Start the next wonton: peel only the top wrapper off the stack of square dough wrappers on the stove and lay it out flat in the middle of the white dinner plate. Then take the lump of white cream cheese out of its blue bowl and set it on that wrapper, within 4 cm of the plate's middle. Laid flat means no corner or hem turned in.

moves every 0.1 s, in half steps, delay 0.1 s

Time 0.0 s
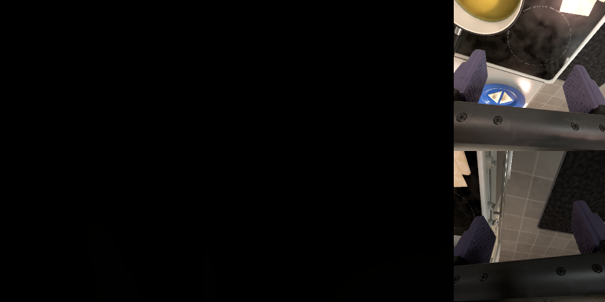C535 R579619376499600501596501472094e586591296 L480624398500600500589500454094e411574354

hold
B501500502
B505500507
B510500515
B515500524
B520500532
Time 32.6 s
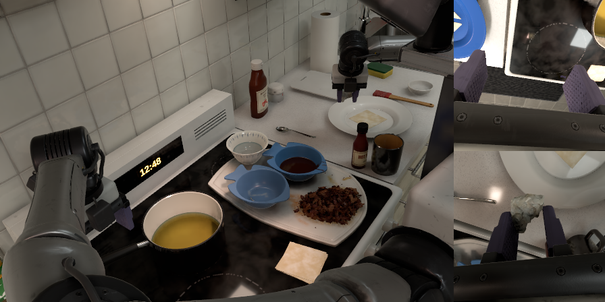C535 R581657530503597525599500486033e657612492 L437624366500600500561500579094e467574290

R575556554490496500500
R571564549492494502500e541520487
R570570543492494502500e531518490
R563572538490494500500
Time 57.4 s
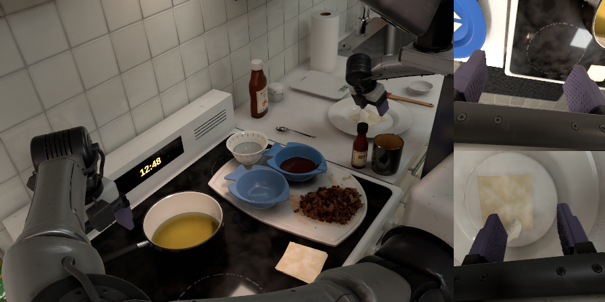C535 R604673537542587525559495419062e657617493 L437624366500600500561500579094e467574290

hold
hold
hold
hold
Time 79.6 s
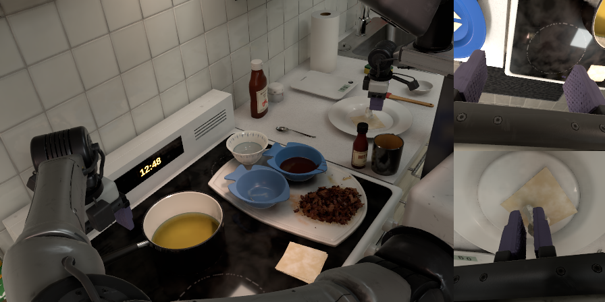C535 R606676542501600504460504408013e668616489 L437624366500600500561500579094e467574290

hold
hold
hold
hold
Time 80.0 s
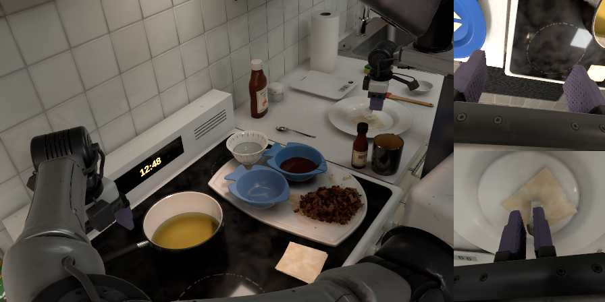C535 R606676542501600504460504408013e668616489 L437624366500600500561500579094e467574290

hold
hold
hold
hold
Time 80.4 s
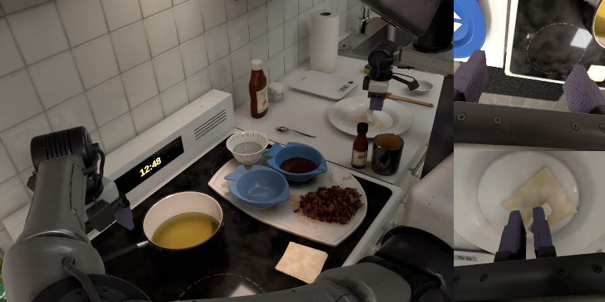C535 R606676542501600504460504408013e668616489 L437624366500600500561500579094e467574290

hold
hold
hold
hold
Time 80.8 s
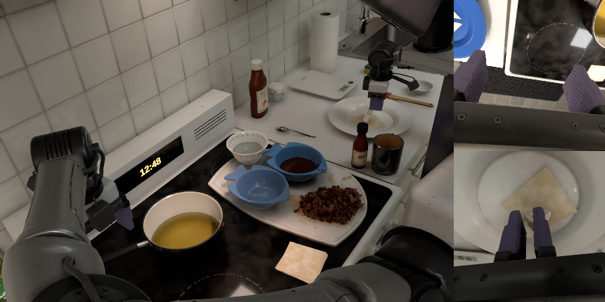C535 R606676542501600504460504408013e668616489 L437624366500600500561500579094e467574290

hold
hold
hold
hold
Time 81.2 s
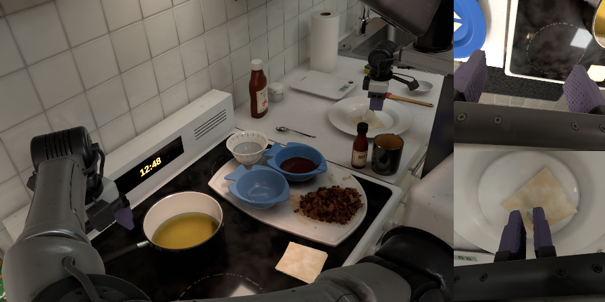C535 R606676542501600504460504408013e668616489 L437624366500600500561500579094e467574290

hold
hold
hold
hold
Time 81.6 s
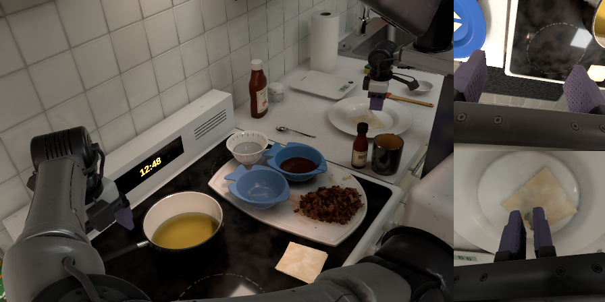C535 R606676542501600504460504408013e668616489 L437624366500600500561500579094e467574290

hold
hold
hold
hold
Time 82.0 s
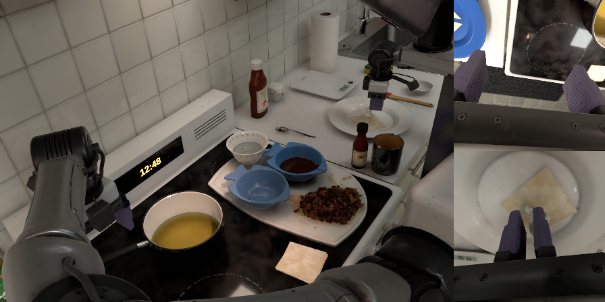C535 R606676542501600504460504408013e668616489 L437624366500600500561500579094e467574290

hold
hold
hold
hold
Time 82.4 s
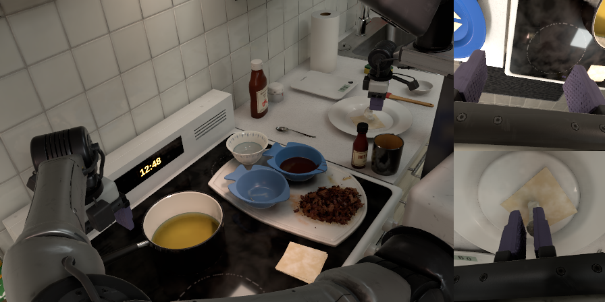C535 R606676542501600504460504408013e668616489 L437624366500600500561500579094e467574290

hold
hold
hold
hold
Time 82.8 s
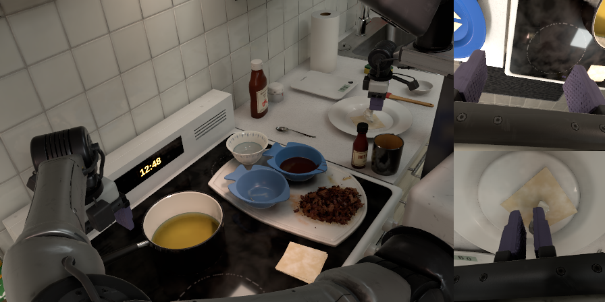C535 R606676542501600504460504408013e668616489 L437624366500600500561500579094e467574290

hold
hold
hold
hold
